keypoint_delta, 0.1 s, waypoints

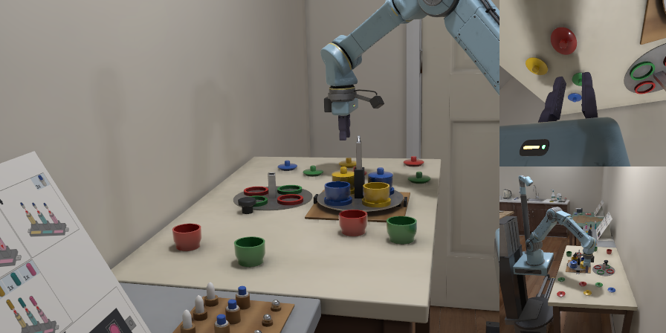R 214 314 1546, 1 100 0, -38 0 -92, 27. Base. Camera 1287, -1 24 97, 100 6 0

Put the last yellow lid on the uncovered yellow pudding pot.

R515537586499501500499501500 B500501500
